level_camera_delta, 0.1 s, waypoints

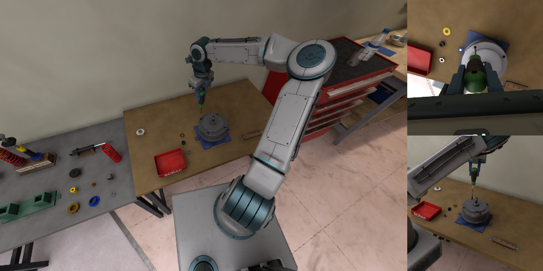R -13 522 591, -4 100 3, 71 1 71, 31. Base. Head -12 55. Camera 796, 0 82 57, 100 0 0

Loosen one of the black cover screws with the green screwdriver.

R500492501499562500490 B500500500 E500500
